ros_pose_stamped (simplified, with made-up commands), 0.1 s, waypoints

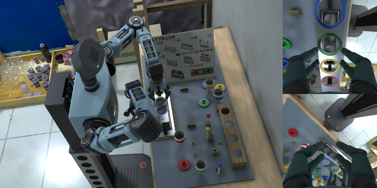R 233 3 241, 0 1 -100, -77 64 1, 29, tips 18 -23 131, 19 23 131, -19 22 131, -19 -22 131. L 322 182 158, 0 0 -100, -100 -8 0, 51, tips 18 33 130, 19 -34 131, -19 -34 131, -19 34 131. Base. Camera 432 -915 1601, -12 61 -79, 99 1 -14
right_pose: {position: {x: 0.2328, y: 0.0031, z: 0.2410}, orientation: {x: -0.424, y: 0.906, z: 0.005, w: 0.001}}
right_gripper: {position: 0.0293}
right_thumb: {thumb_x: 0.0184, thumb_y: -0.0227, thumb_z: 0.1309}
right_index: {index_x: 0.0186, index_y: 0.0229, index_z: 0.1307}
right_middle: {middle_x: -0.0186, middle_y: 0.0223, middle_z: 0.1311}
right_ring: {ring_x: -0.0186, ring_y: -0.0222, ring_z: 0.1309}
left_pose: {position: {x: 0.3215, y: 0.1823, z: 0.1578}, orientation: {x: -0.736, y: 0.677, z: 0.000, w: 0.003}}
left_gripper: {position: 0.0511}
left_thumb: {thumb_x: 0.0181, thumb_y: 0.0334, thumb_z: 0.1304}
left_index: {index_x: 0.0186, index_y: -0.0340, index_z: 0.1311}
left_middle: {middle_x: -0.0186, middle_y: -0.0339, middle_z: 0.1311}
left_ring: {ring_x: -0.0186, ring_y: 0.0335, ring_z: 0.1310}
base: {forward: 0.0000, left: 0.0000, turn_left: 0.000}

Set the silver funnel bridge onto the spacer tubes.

right_pose: {position: {x: 0.2327, y: 0.0030, z: 0.2410}, orientation: {x: -0.424, y: 0.906, z: 0.006, w: 0.001}}
right_gripper: {position: 0.0296}
right_thumb: {thumb_x: 0.0183, thumb_y: -0.0225, thumb_z: 0.1307}
right_index: {index_x: 0.0186, index_y: 0.0229, index_z: 0.1305}
right_middle: {middle_x: -0.0186, middle_y: 0.0215, middle_z: 0.1309}
right_ring: {ring_x: -0.0186, ring_y: -0.0226, ring_z: 0.1310}
left_pose: {position: {x: 0.3216, y: 0.1821, z: 0.1568}, orientation: {x: -0.736, y: 0.677, z: 0.001, w: 0.002}}
left_gripper: {position: 0.0362}
left_thumb: {thumb_x: 0.0181, thumb_y: 0.0074, thumb_z: 0.1234}
left_index: {index_x: 0.0186, index_y: 0.0080, index_z: 0.1143}
left_middle: {middle_x: -0.0186, middle_y: 0.0080, middle_z: 0.1143}
left_ring: {ring_x: -0.0186, ring_y: -0.0080, ring_z: 0.1143}
base: {forward: -0.0002, left: 0.0004, turn_left: 0.000}
